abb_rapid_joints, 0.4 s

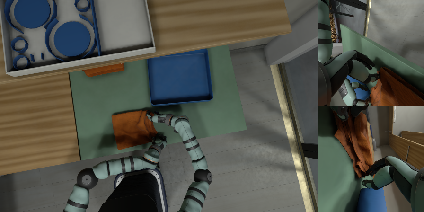R joints 37 42 -17 79 116 -62 -80, 606 -222 36, 57 27 -78, 0 95 32, 23, tips 13 21 104, 18 57 105, 3 57 105. L joints 94 -2 -86 69 68 -66 16, 464 -223 36, 58 24 -78, 1 96 30, 23, tips 13 -22 104, 18 -57 105, 4 -57 106. Torso joints 213. Base. Camera 505 -238 1244, 11 -2 -99, -18 -98 0
T_ROB_R: MoveAbsJ [37.0,42.4,-16.8,78.5,116.1,-62.4,-80.4], vmax, fine, tool0;
T_ROB_R: g_MoveTo 22.7;
T_ROB_R: Set_thumb [12.7,21.4,104.3];
T_ROB_R: Set_index [17.9,56.8,105.1];
T_ROB_R: Set_middle [3.5,56.6,105.4];
T_ROB_L: MoveAbsJ [94.0,-2.4,-86.0,69.3,67.5,-66.5,16.5], vmax, fine, tool0;
T_ROB_L: g_MoveTo 22.5;
T_ROB_L: Set_thumb [12.8,-21.8,104.2];
T_ROB_L: Set_index [17.6,-56.6,105.0];
T_ROB_L: Set_middle [3.7,-57.4,105.7];
Set_torso [213.2];
Set_base [0.0,0.0,0.0];

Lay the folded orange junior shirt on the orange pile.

T_ROB_R: MoveAbsJ [37.0,45.6,-17.5,81.9,114.5,-62.7,-76.7], vmax, fine, tool0;
T_ROB_R: g_MoveTo 23.1;
T_ROB_R: Set_thumb [12.7,21.5,104.3];
T_ROB_R: Set_index [17.9,56.7,105.1];
T_ROB_R: Set_middle [3.5,56.6,105.5];
T_ROB_L: MoveAbsJ [93.7,-0.6,-84.6,72.4,64.0,-63.6,19.2], vmax, fine, tool0;
T_ROB_L: g_MoveTo 23.1;
T_ROB_L: Set_thumb [13.0,-21.1,104.8];
T_ROB_L: Set_middle [3.8,-57.3,105.7];
Set_base [0.0,-0.1,0.0];
